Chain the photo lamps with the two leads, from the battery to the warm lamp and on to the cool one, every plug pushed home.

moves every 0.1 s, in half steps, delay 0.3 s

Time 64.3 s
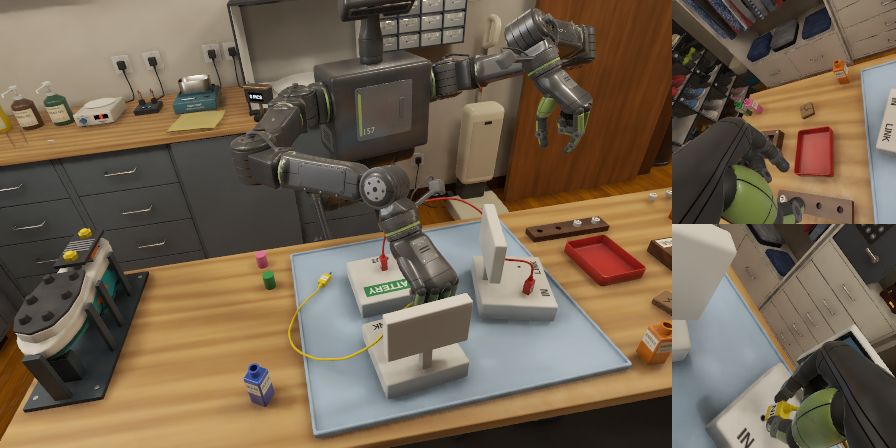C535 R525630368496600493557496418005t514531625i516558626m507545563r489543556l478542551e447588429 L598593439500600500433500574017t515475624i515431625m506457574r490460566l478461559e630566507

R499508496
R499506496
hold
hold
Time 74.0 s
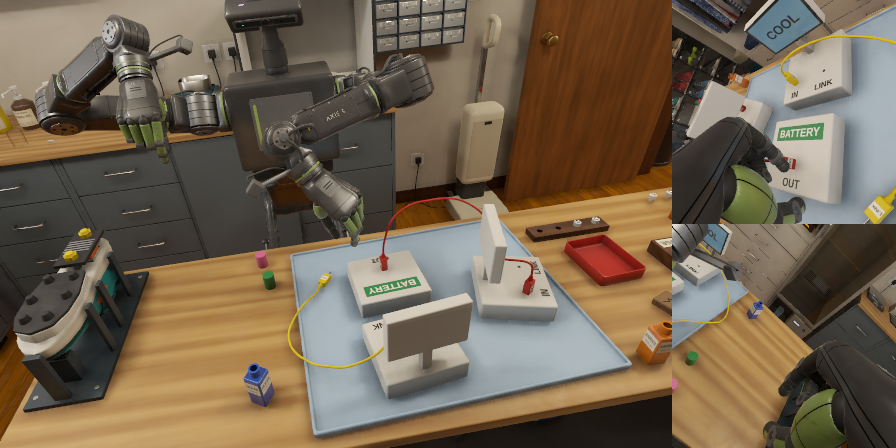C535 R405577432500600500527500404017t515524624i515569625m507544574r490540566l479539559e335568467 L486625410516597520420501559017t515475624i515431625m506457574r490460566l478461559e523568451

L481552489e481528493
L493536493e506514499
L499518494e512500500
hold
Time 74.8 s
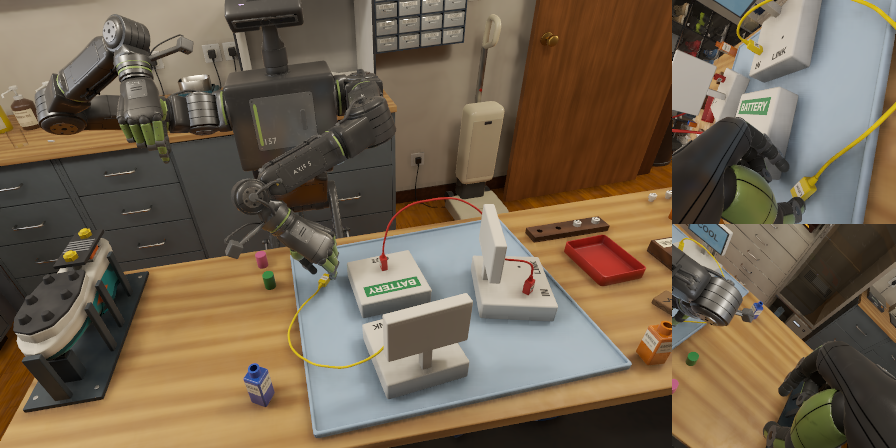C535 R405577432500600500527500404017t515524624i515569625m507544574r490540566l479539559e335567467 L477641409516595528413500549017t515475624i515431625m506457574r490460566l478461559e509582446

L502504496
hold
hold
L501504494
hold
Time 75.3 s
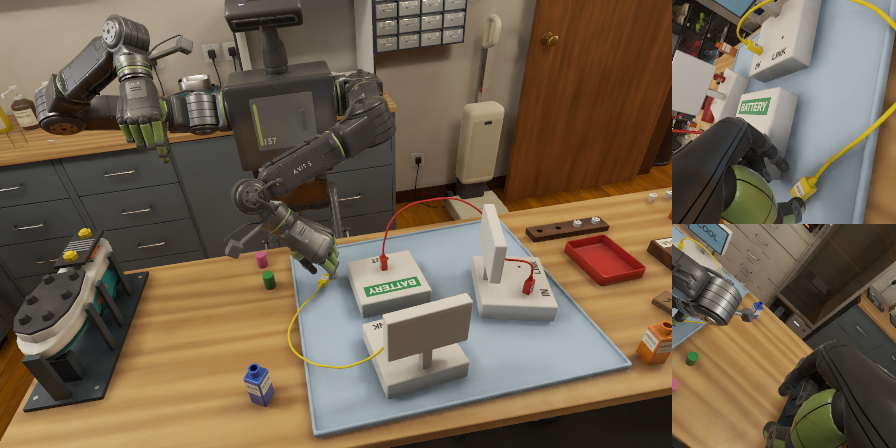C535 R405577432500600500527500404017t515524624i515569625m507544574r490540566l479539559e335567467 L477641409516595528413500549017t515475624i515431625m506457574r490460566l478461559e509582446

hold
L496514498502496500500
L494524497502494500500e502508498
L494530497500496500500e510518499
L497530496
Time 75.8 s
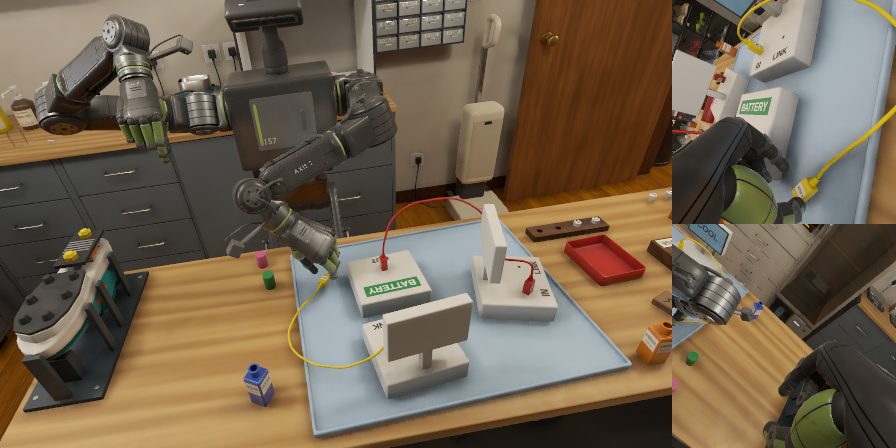C535 R405577432500600500527500404017t515524624i515569625m507544574r490540566l479539559e335567467 L477642409516595528412500548017t515475624i515431625m506457574r490460566l478461559e509583446

L499526496
L499520496
L499516496
hold
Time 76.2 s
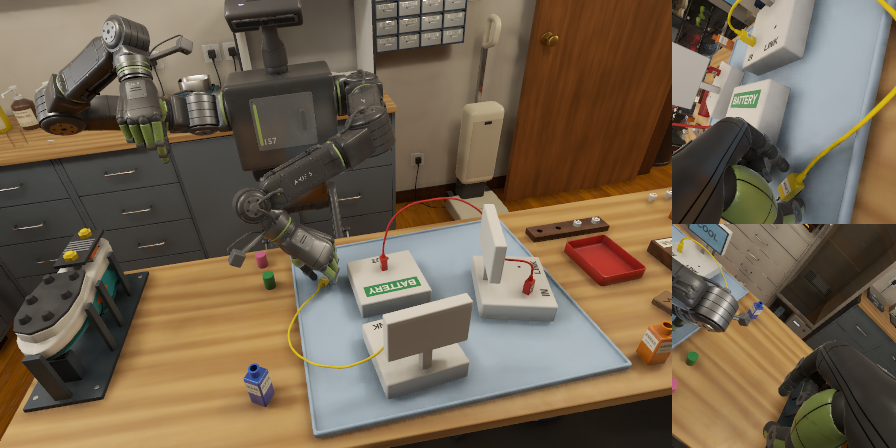C535 R405577432500600500527500404017t515524624i515569625m507544574r490540566l479539559e335567467 L477646409515595528412501547017t515475624i515431625m506457574r490460566l478461559e509588446

L499516496502500500500
Lt501497499i501505499
Lt502491498i502510498m500500497r500500498l501499498
L501512496t502484497i503516496r500500497
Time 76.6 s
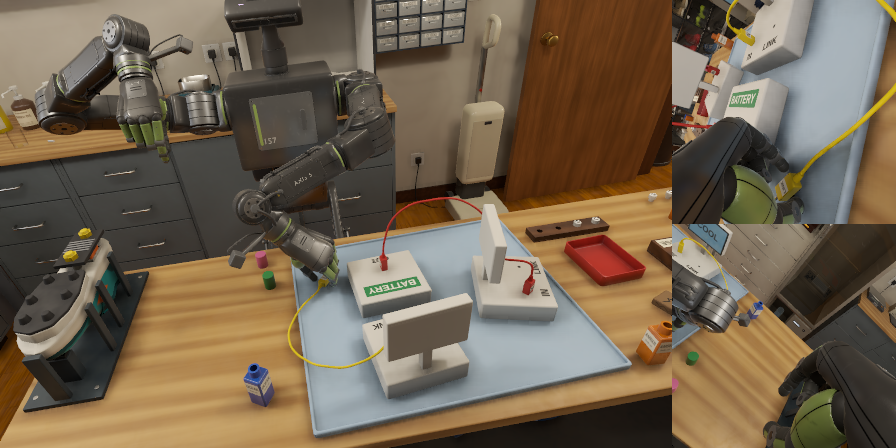C535 R405577432500600500527500404017t515524624i515569625m507544574r490540566l479539559e335567467 L476647409515595528411501546017t514475624i514430625m506457574r490460566l478461559e508588446

L498510498t502485497i503516496m500500497l501500497
Lt501489498i502512497m500500497r500500497l500500498
Lt501490497i501511497m500500497r500500497l500500498
Li501512497m500500497r500500497l500500498
Lt501489496i501513496m500500497r500500497l501499498
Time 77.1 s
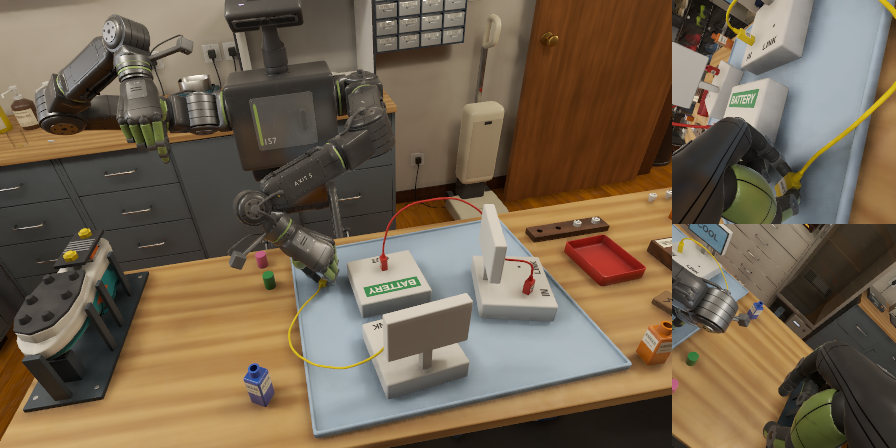C535 R405577432500600500527500404017t515524624i515569625m507544574r490540566l479539559e335568467 L477647409515595528411501546004t515466623i516439624m507457571r490460563l479460557e508588446

Li502513496m500500497l500499498
Lt502488497m500500497r500499497l500499498
hold
Lm500499498l500499498
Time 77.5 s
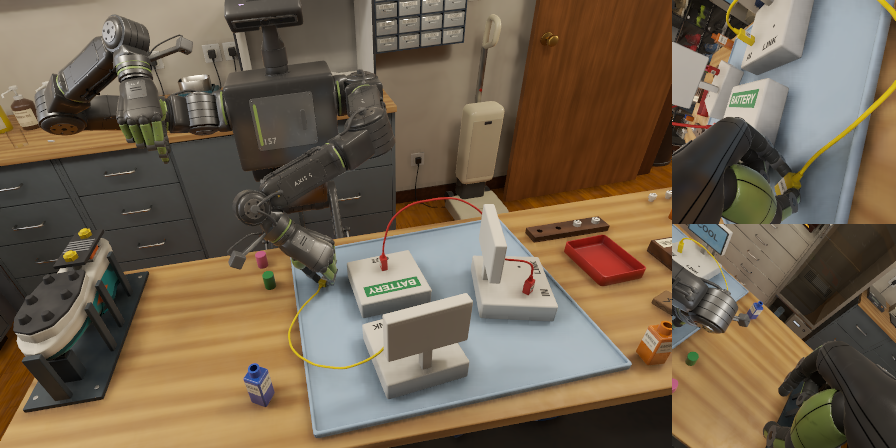C535 R405577432500600500527500404017t515524624i515569625m507544574r490540566l479539559e335567467 L477647409515595528411501546003t515466623i516439624m507456566r490460559l479460554e508588446

L499506496
L499492496m500499498r499499499
L501476494498504502500e522462503
L504464486491514507500t501492498i501508498r500498499e536444505
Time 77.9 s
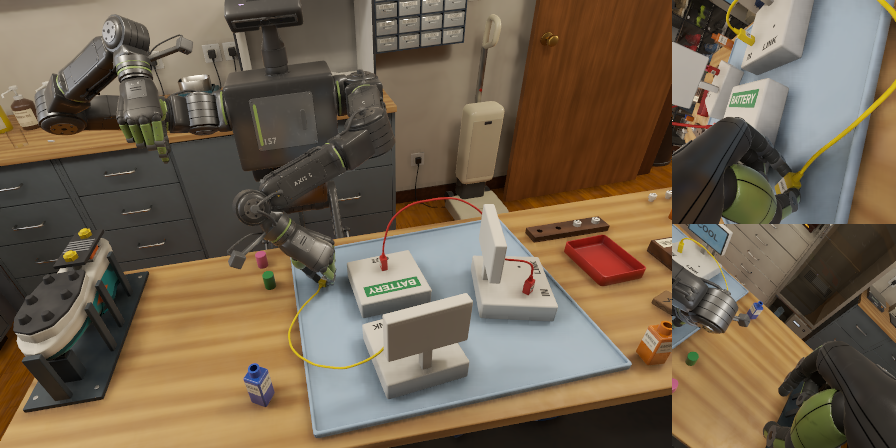C535 R405577432500600500527500404017t515524624i515569625m507544574r490540566l479539559e335567467 L477646409515595528411500547004t515466623i516439624m507456564r490459557l478458551e508588446

L505460478485524510500t500497499i500504499e551444509
L506470472478534515500r500499500e569452513
L508480469473540519500m500500501
L508486467475542523500t501494499i501505499
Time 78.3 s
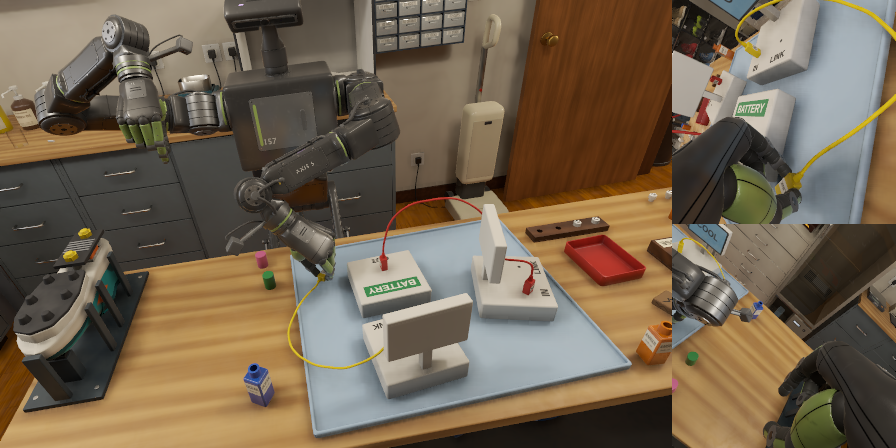C535 R405577432500600500527500404017t515524624i515569625m507544574r490540566l479539559e335568467 L477638407513598517419501558005t515467624i516439625m507455563r490457556l478458551e514581447

R502502496 L509490465478544527500
L513490463480544530500t501493498i501506498
L517490464484544532500t500494498i501507498
L525490465488544533500t500493498i501509498
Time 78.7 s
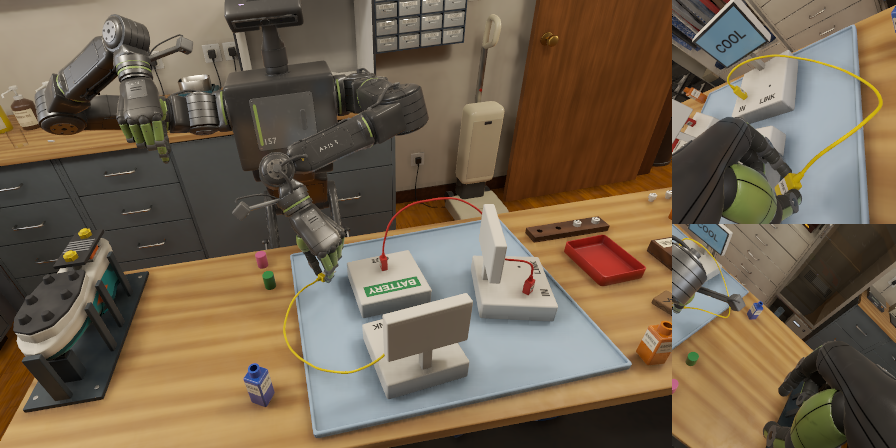C535 R405577432500600500527500404017t515524624i515569625m507544574r490540566l479539559e335568467 L479635400501600498438502578005t515467624i516438625m507455563r490457556l478458551e531578451

L531494466490540531500t500491497i501510497
L532504470490534527500t501489496i502512496m500500499e578510550
L531514476493526521500t501487496i502513496
L524522485498514514500t502486495i503514495
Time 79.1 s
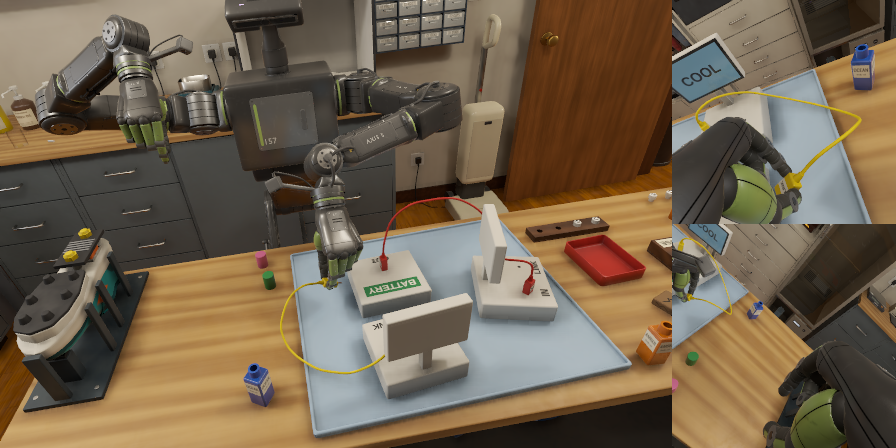C535 R405577432500600500527500404017t515524624i515569625m507544574r490540566l479539559e335568468 L483632392473596491469500595004t515466623i516439625m507455563r490457556l478458551e550583459

L515524490499506506500t501491497i501509497
L507516493500502502500t501495499i501505499
Lm500500501
L502504496
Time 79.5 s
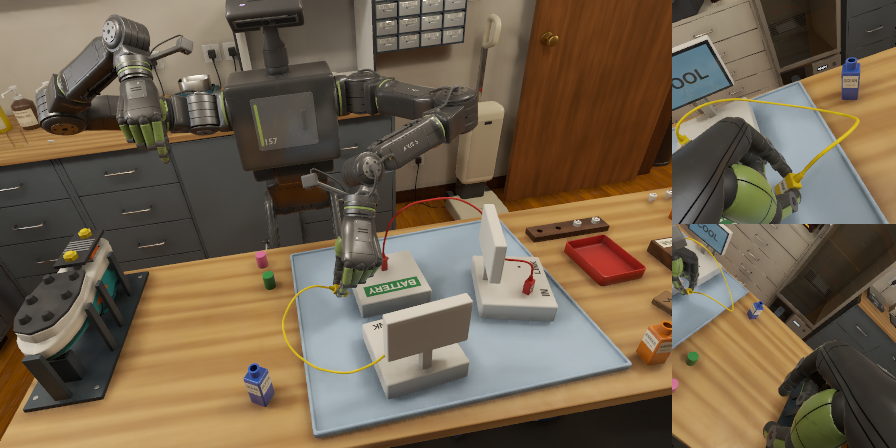C535 R405577432500600500527500404017t515524624i515569625m507544574r490540566l479539559e335568468 L487636390464593492479500598004t515466623i516439625m507455562r490457556l478458551e557587464

Lt501494499i501507498
hold
hold
hold
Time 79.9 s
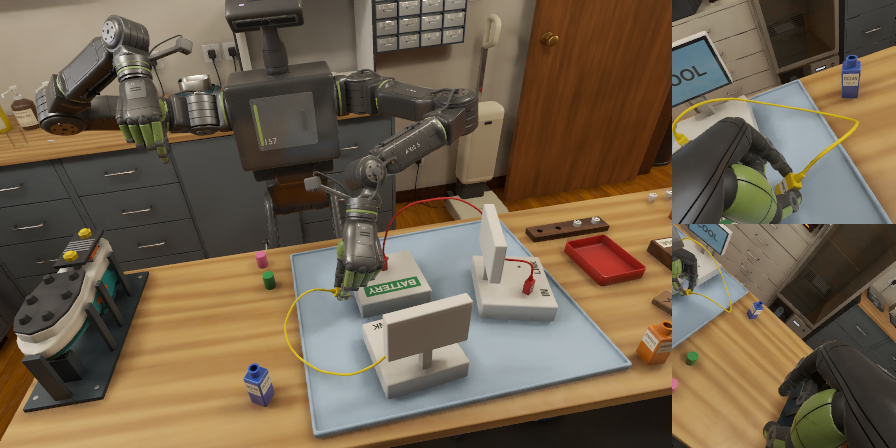C535 R405577432500600500527500404017t515524624i515569625m507544574r490540566l479539559e335568468 L487636390464593492479500598005t515467624i516439625m507455563r490457556l478458551e557587464

L507502495499500504500i500506498r500500501l500500501
L511500495499500508500t500495499i500505499m500500502
L516496498t500496499i500504499r500501502l501501502
L518492498500500500500m500500503r500501502
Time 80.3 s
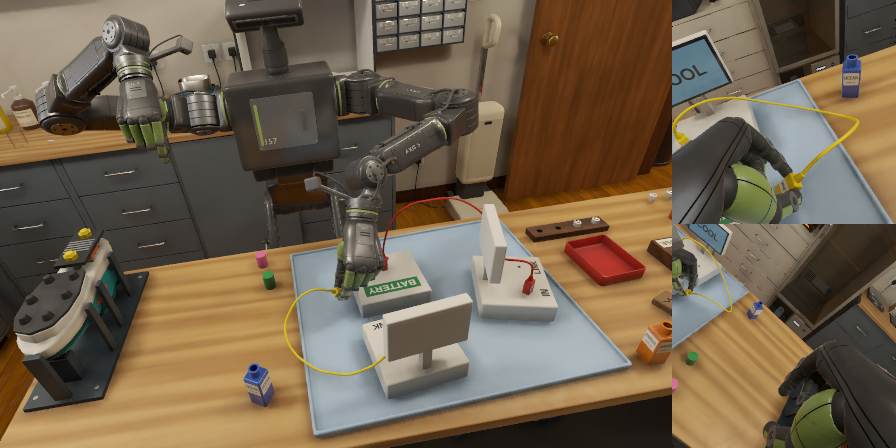C535 R405577432500600500527500404017t515524624i515569625m507544574r490540566l479539559e335568468 L488636390462592491479500598005t515467624i516439625m507455563r490457557l478458552e558587464

L520490499503500494500t500497499r500501502l501501502
L520490499503500492500m499501502
L522492499503500490500r500500501
L522496499503502490500m500500501
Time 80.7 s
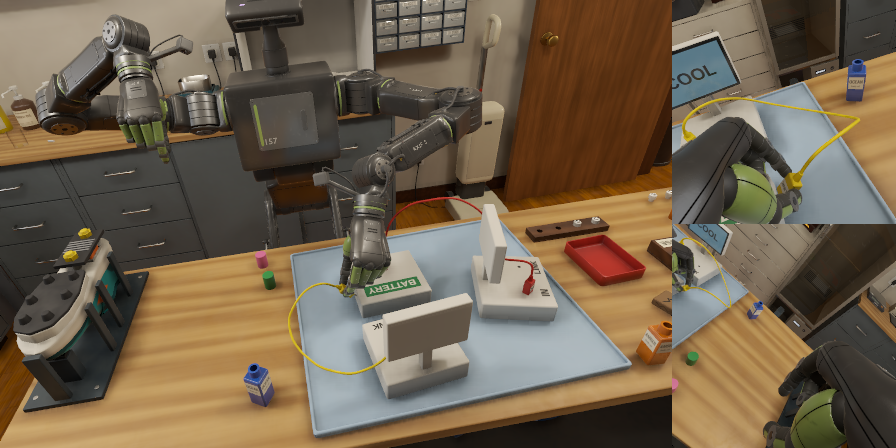C535 R405577432500600500527500404017t515524624i515569625m507544574r490540566l479539559e335568468 L491634391463592492479500598005t515467624i515438625m507456566r490458559l479459554e560587466

L522500499503502490500
L518502498501500492500
L512504498
L506504497502500498500
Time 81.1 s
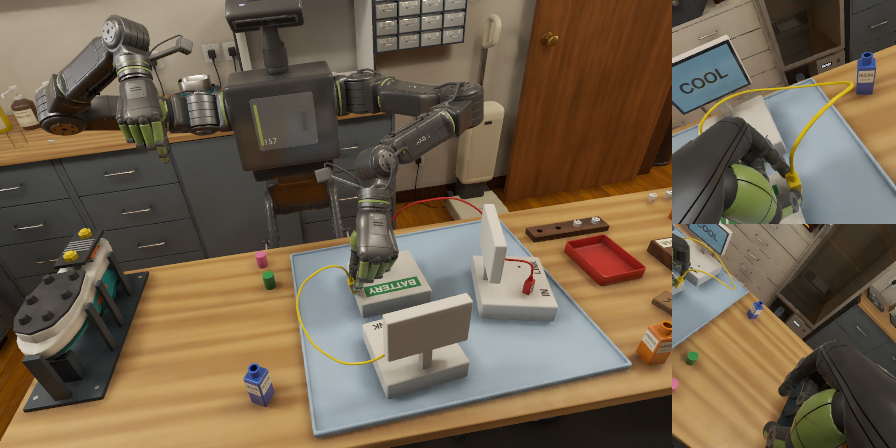C535 R405577432500600500527500404017t515524624i515569625m507544574r490540566l479539559e335568468 L495632392469595494480500598005t515467624i515439625m507456567r490458560l479460554e561585467

L503504494
hold
L501504494500500500500
hold
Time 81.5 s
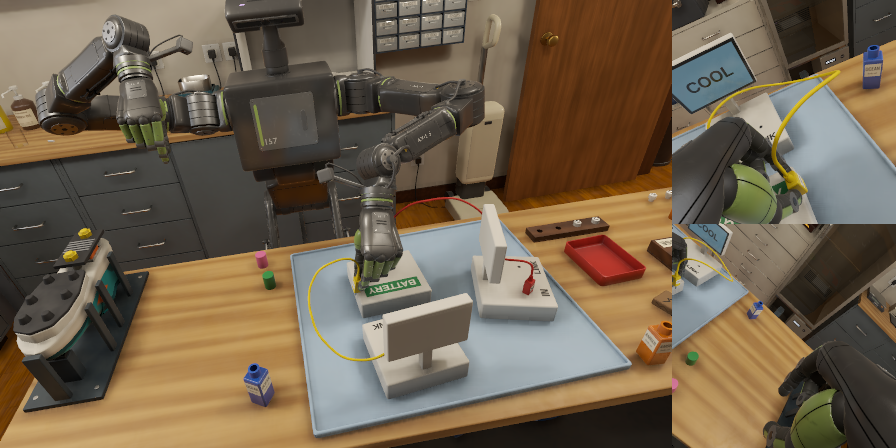C535 R405577432500600500527500404017t515524624i515569625m507544574r490540566l479539559e335568468 L497632392472596494479500598005t515467624i515439625m507456567r490458560l479460554e561584468

L502502496
L502502496
hold
hold
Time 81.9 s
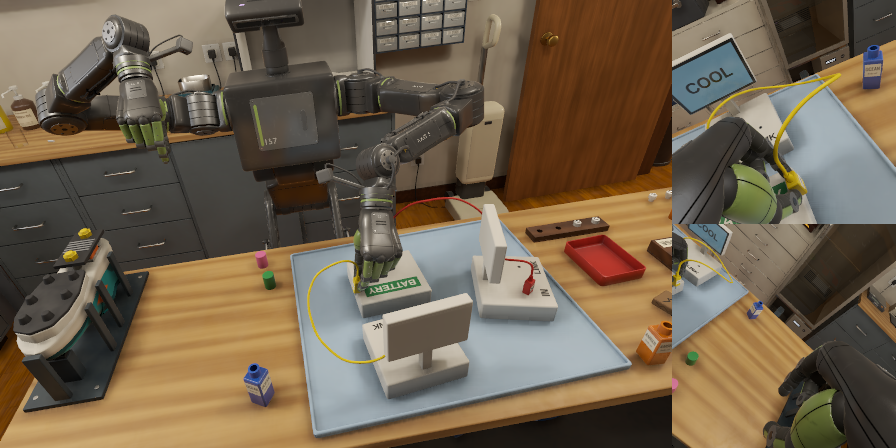C535 R405577432500600500527500404017t515524624i515569625m507544574r490540566l479539559e335568468 L497632392472596494479500598005t515467624i515439625m507456567r490458560l479460554e561584467

hold
hold
hold
hold
hold
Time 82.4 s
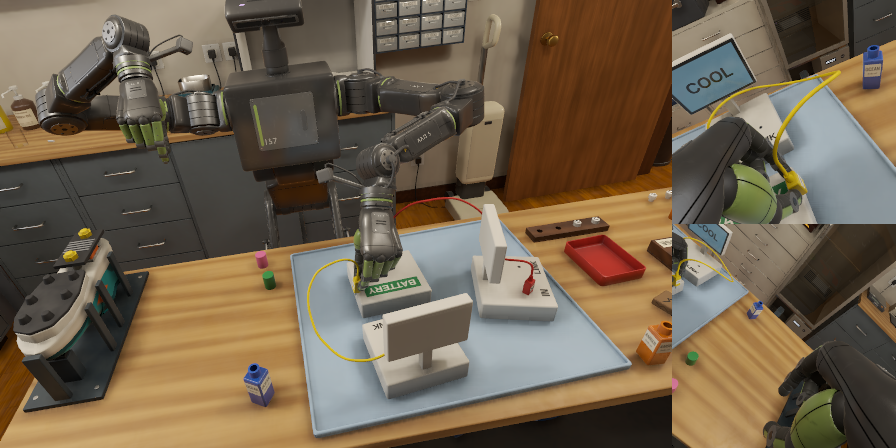C535 R405577432500600500527500404017t515524624i515569625m507544574r490540566l479539559e335568468 L497632392472596494479500598005t515467624i515439625m507456567r490458560l479460554e561584468

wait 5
Lt499492498i501507498
L503500494t500489497i502511497m500500498r500500499l500500499
L507484495m500500497r500499498l500499498
L517462494500500502500t501489497r500499497e521466525
L543438493501498504500m500499498l500499498e535460541
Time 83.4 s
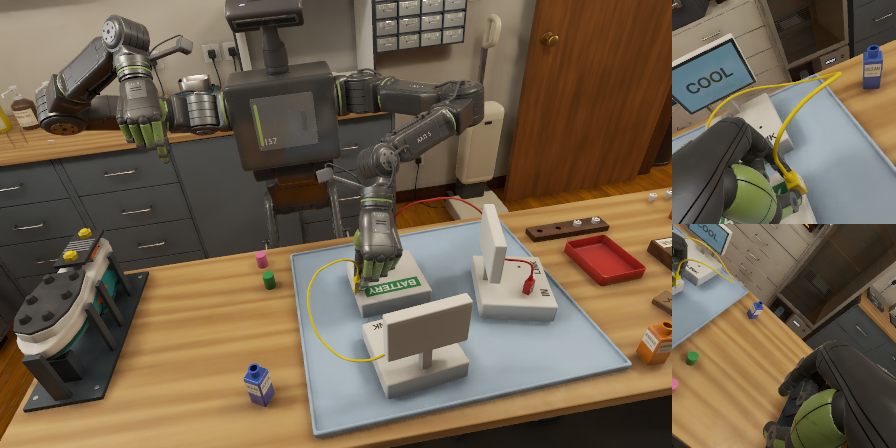C535 R405577432500600500527500404017t515524624i515569625m507544574r490540566l479539559e335568468 L497632392472596494479500598004t515467624i516439625m507456567r490458560l479460554e561584468

L568420493501496506500m500499498r499499498e545456556
L585416495501496506500i501511496e548464563
L593420496503496506500e548470567
L601424497501496506500
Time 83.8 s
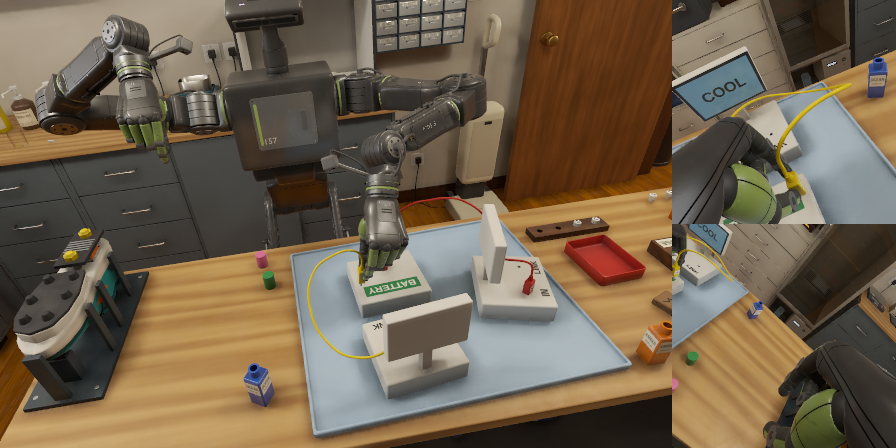C535 R405577432500600500527500404017t515524624i515569625m507544574r490540566l479539559e335568468 L503621392470595494478500598004t514466624i516439625m507455564r490457557l478458552e565578472

L603430499501496504500
L609438502501496504500
L612446504502496502500
L618456511500496500500
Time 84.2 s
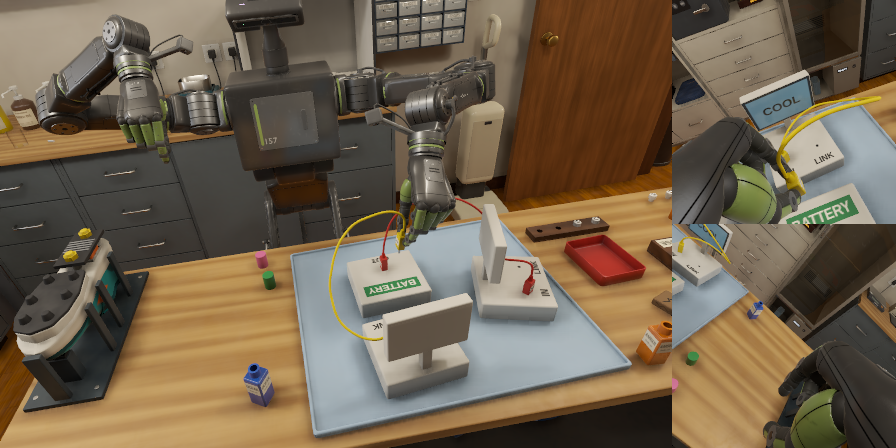C535 R405577432500600500527500404017t515524624i515569625m507544574r490540566l479539559e335568468 L526601393466594493475498597004t514466624i516440625m507455563r490457556l478458551e571575481

L619470515500496498500e536492567
L620492522501494496500e538500578
L616516525499494494500e540512580
L602552525499494494500e541528586
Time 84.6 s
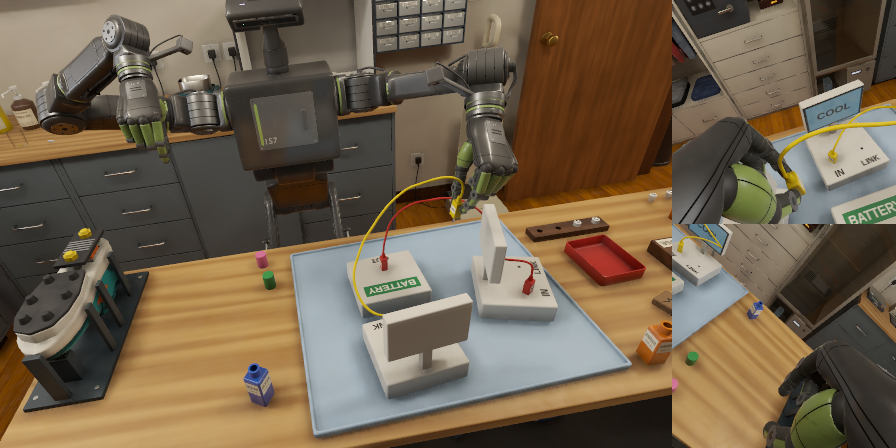C535 R405577432500600500527500404017t515524624i515569625m507544574r490540566l479539559e335568468 L550591396465593493472497596004t514466624i516440625m507455563r490457556l478458551e575574488

L586580521497492494500e539534588
L561602514495492493500
L535614507495492493500
L518606500497492496500
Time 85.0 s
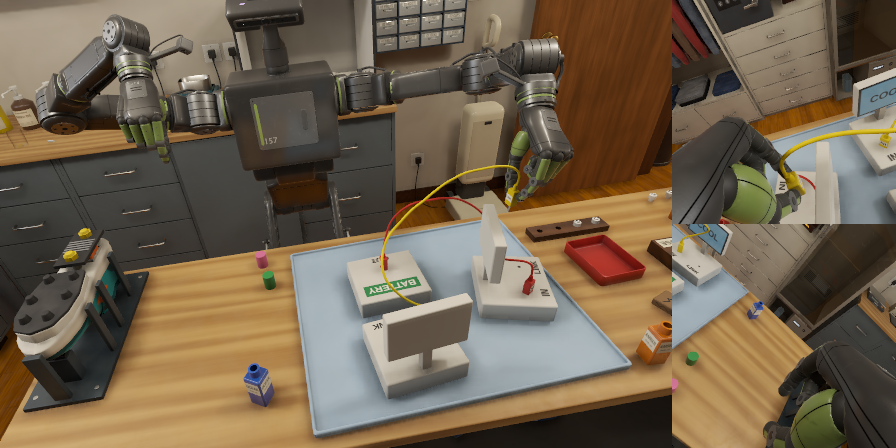C535 R405577432500600500527500404017t515524624i515569625m507544574r490540566l479539559e335568468 L570598402469595490468500595004t514467624i516440625m507455563r490457556l478458551e581579498

L508588497
L504564497498498500500
L504542497498498500500t502488496l500500499
L502520496
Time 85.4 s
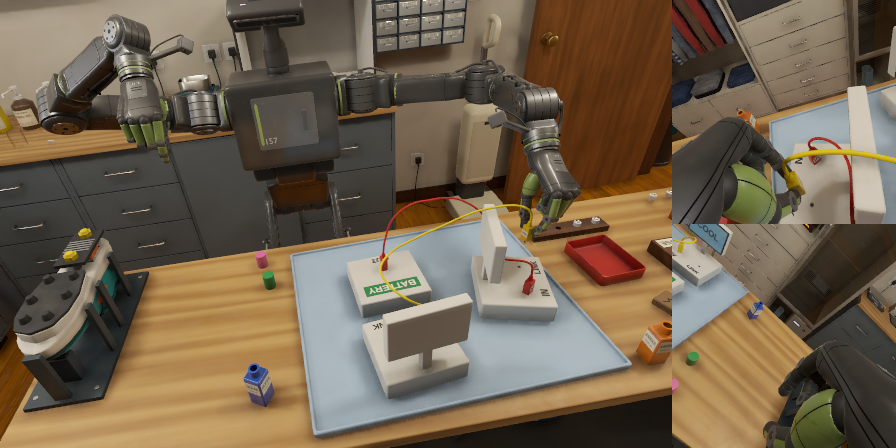C535 R405577432500600500527500404017t515524624i515569625m507544574r490540566l479539559e335568468 L577621404474595485462504593004t514467624i516440625m507455563r490457556l478458551e583586504

hold
hold
hold
hold
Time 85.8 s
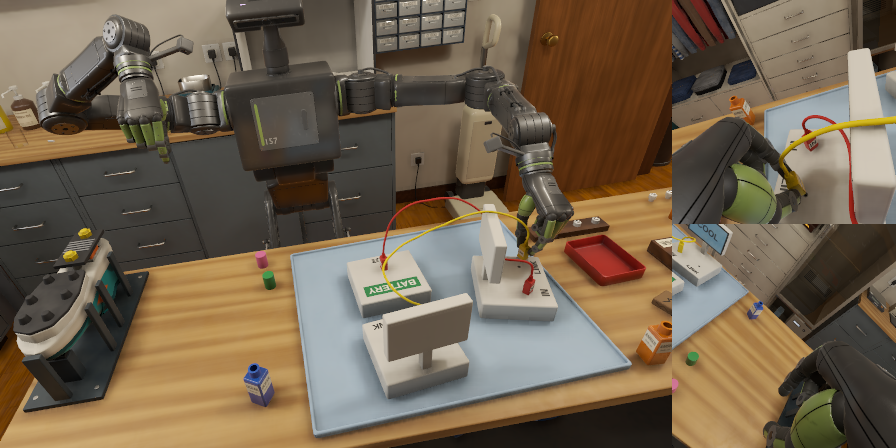C535 R405577432500600500527500404017t515524624i515569625m507544574r490540566l479539559e335568468 L577628404474595484462505592004t515466624i515439625m507455563r490457556l478458551e584588505

hold
L501506494501500496500
L499508494501500494500
L499510494501500492500
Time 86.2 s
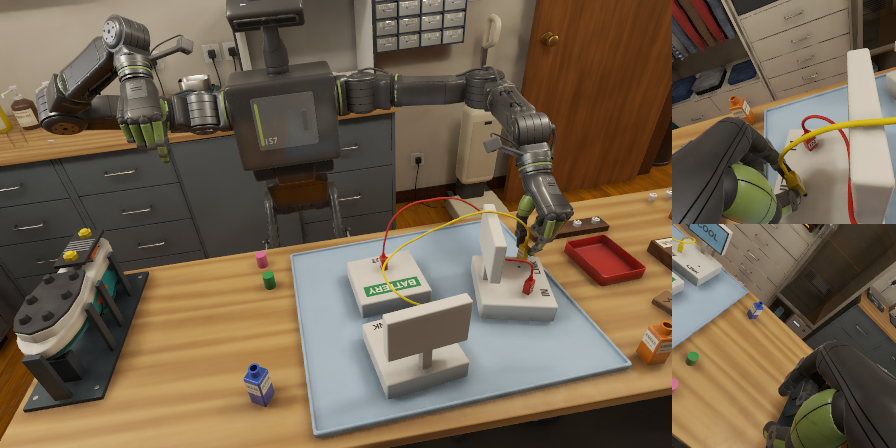C535 R405577432500600500527500404017t515524624i515569625m507544574r490540566l479539559e335568468 L577628404474595484461505592004t515466624i515439625m507455563r489457556l478458551e584588505

L499510494501500492500
L499510494
L502510496502500498500
L504510497
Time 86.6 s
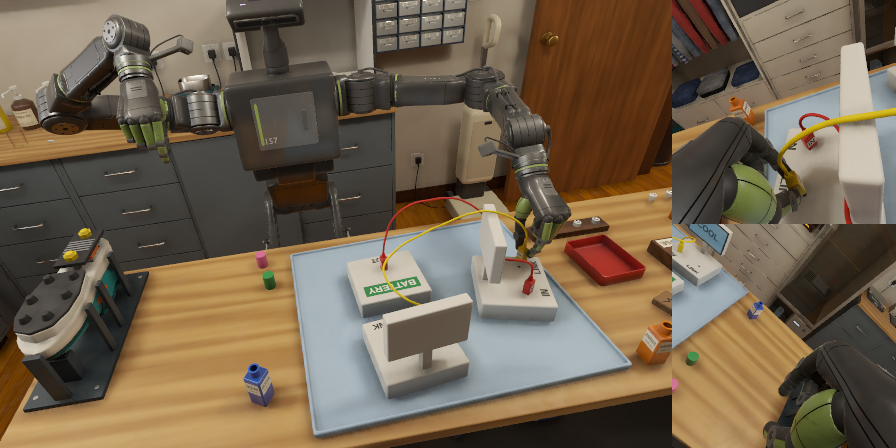C535 R405577432500600500527500404017t515524624i515569625m507544574r490540566l479539559e335568468 L576629404480597484462507592004t515466624i515439625m507455563r489457556l478458551e583588504

L504510497
hold
hold
hold
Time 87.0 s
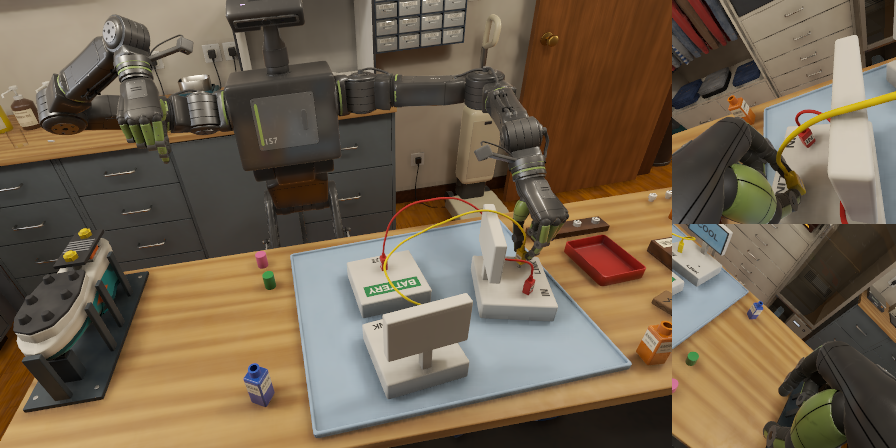C535 R405577432500600500527500404017t515524624i515569625m507544574r490540566l479539559e335568468 L576631404481597485462507592004t515466624i515439625m507455563r489457556l478458551e583588504

hold
hold
L505506495
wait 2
L504510497t503486496i502513496
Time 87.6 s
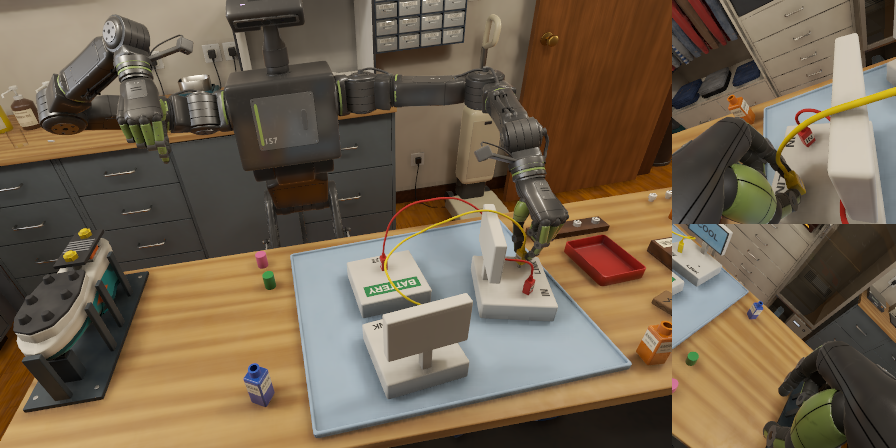C535 R405577432500600500527500404017t515524624i515569625m507544574r490540566l479539559e335568468 L576631404481597485462507592004t515466624i515439625m507455563r489457556l478458551e583588504

L504516499t503488496i502512496
L506522499t502485495i502514495
L506526497t502482494i503517494
L506528497t502480492i503520492
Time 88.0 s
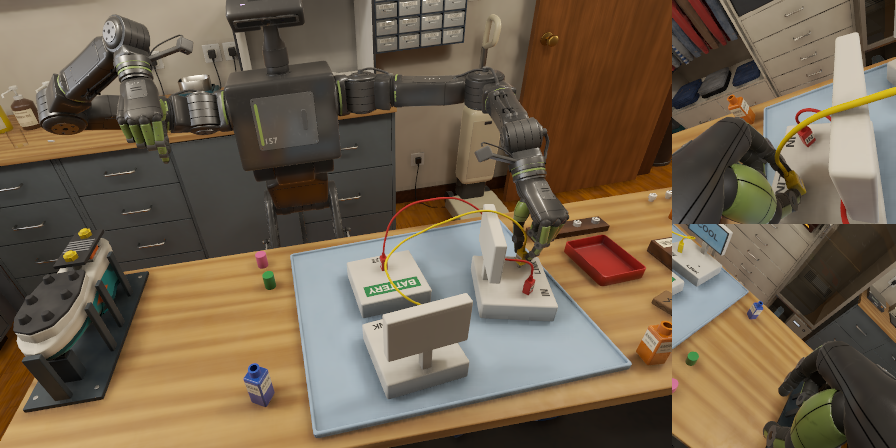C535 R405577432500600500527500404017t515524624i515569625m507544574r490540566l479539559e335568468 L576631404481597485462507592004t515466624i515439625m507455563r489457556l478458551e583588504

L504532499t502477491i504522491
L504538499t503475489i505525489
L506542499t502475489i505527488
L508540499t502475490
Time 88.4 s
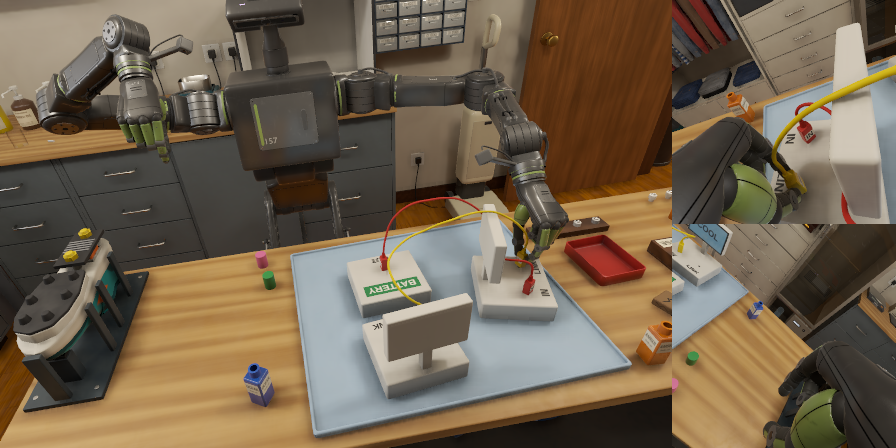C535 R405577432500600500527499404017t515524624i515569625m507544574r490540566l479539559e335568468 L577633404481597483462508592003t516465623i515439625m507455563r489457556l478458551e584589504

hold
hold
L506534499
hold
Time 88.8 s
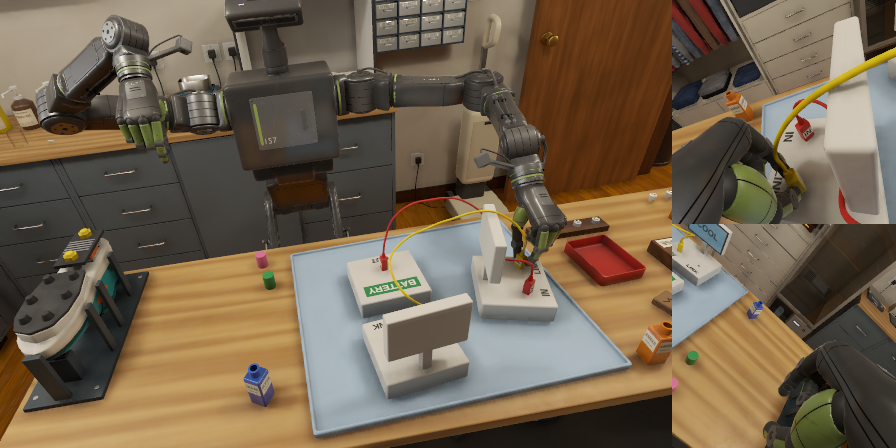C535 R405577432500600500527500404017t515524624i515569625m507544574r490540566l479539559e335568467 L577634404480597483462509592003t517465623i516439625m507455563r489457556l478458551e584590504

hold
L506520499t500487496i501514495
L506508499t500501500i500501500e508488543
L506506499t500502500i500498500
L506504499t500504500i501496500
L510490499t499507500i500494500m500500502r500501502l500501501
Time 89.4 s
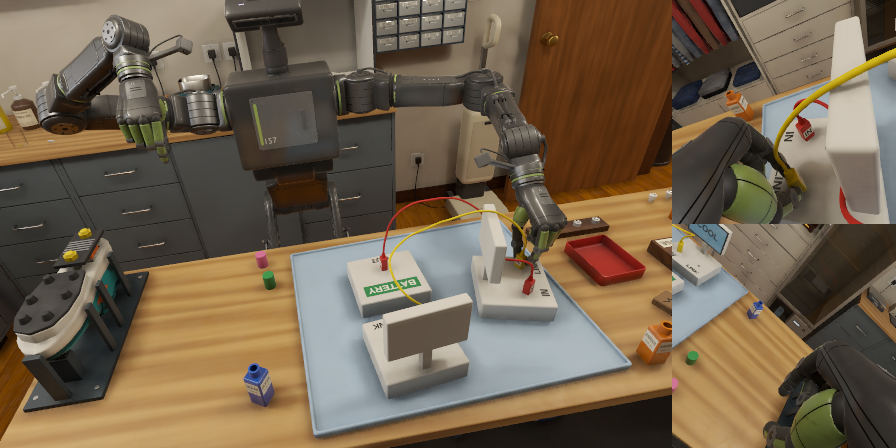C535 R405577432500600500527500404017t515524624i515569625m507544574r490540566l479539559e335568467 L577634404480597484462508592003t517465623i516439625m507455563r489457556l478458551e584589504

L518470502t498508500i499493500m500501507r500500504l501503503
L539452507i499496500m500502507r500501505l500501504
L563440510t499502501i499499500m499501507r500501503l501501503
L580438518502498498500t499501501m499500505r501503504l501500506
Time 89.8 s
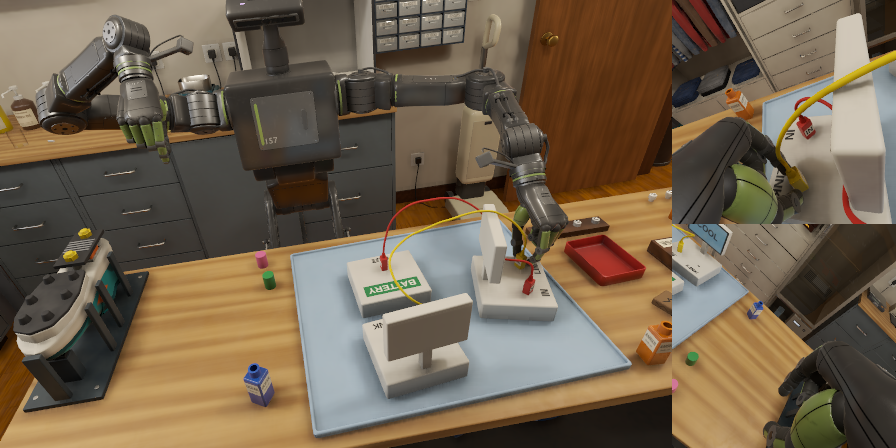C535 R405577432500600500527500404017t515524624i515569625m507544574r490540566l479539559e335568468 L578632405480597485462507592012t517471624i516433625m507455564r490457557l478459551e584588505

L583442525m500500502r500502504
L565446529504500499500m500500502
L540446531506500497500r500500502
L505440539507500495500r500500502
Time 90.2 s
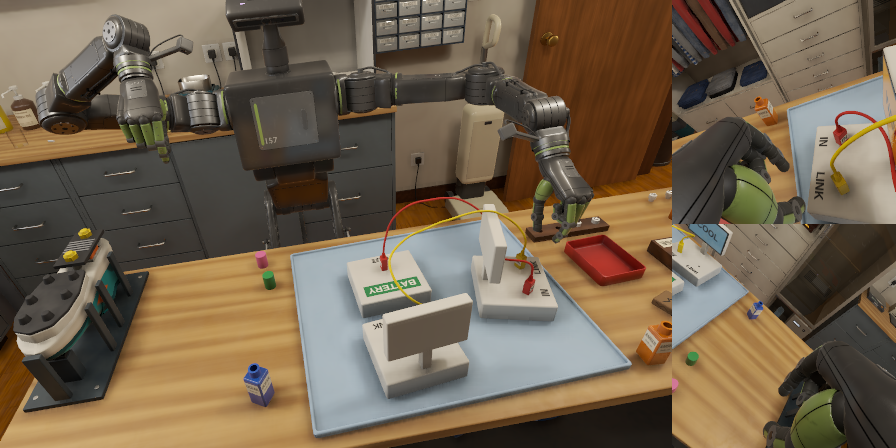C535 R405577432500600500527500404017t515524624i515569625m507544574r490540566l479539559e335568468 L594617410481597485461506592017t515475625i515431625m506457573r490460563l479461558e584586508

L476438543509502495500
L469442540509502495500
L474452531509500495500
L485466520
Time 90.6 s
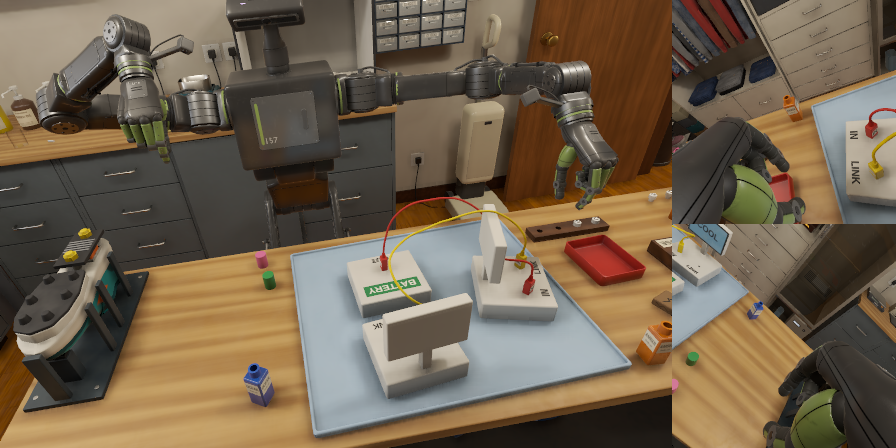C535 R405577432500600500527500404017t515524624i515569625m507544574r490540566l479539559e335568468 L596604420484598490462503592017t515476625i515431625m506457574r490460566l479461559e585583512

L495480509504500499500
L500490502
hold
hold
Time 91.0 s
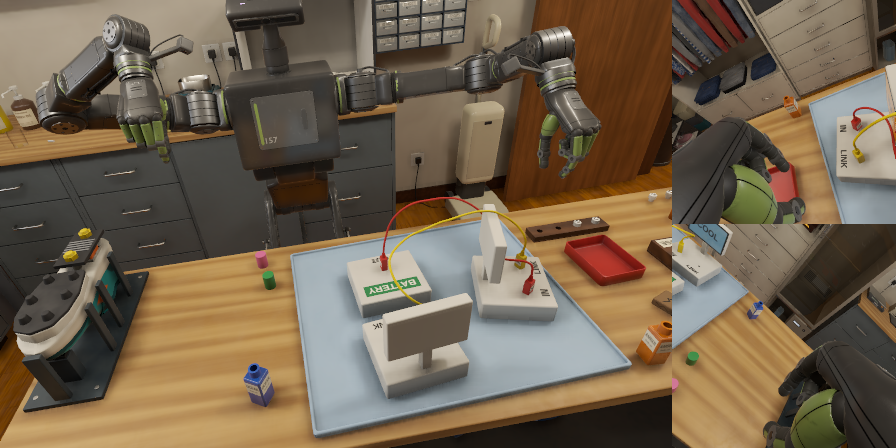C535 R405577432500600500527500404017t515524624i515569625m507544574r490540566l479539559e335568468 L592596426487599494462501592017t515476625i515431625m506457574r490460566l479461559e585582514

hold
hold
hold
L501502494
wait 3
L502500496
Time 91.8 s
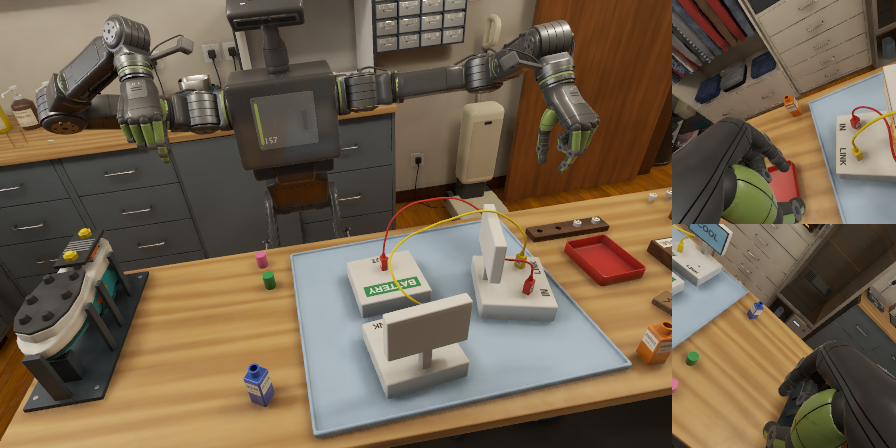C535 R405577432500600500527500404017t515524624i515569625m507544574r490540566l479539559e335568468 L591595426488599495462500592017t515476625i515431625m506457574r490460566l479461559e585581514

hold
hold
hold
hold
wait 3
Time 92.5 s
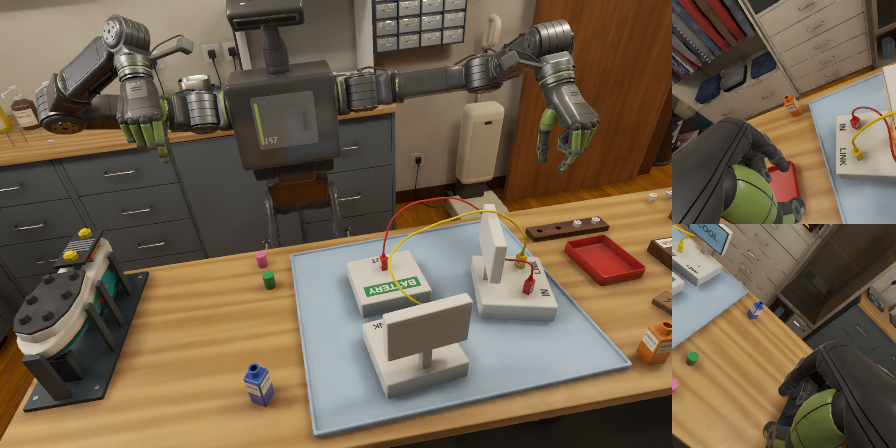C535 R405577432500600500527500404017t515524624i515569625m507544574r490540566l479539559e335568468 L591595426488599495462500592017t515476625i515431625m506457574r490460566l479461559e585581514

hold
hold
hold
hold
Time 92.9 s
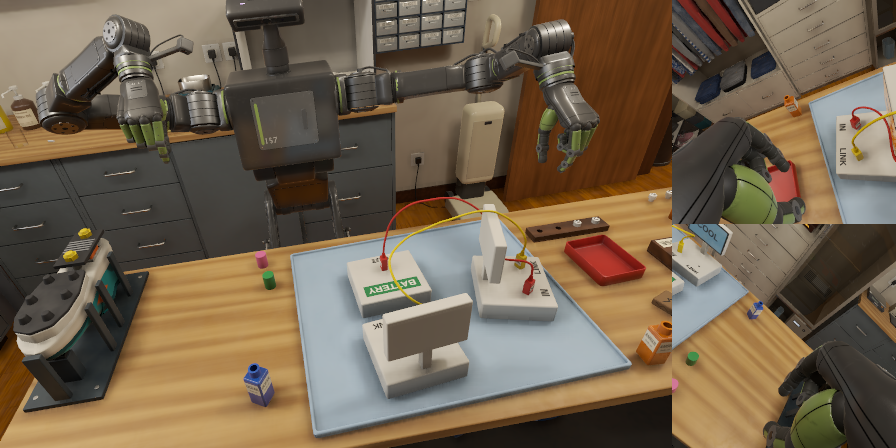C535 R405577432500600500527500404017t515524624i515569625m507544574r490540566l479539559e335568468 L591595426488599495462500592017t515476625i515431625m506457574r490460566l479461559e585581514

done
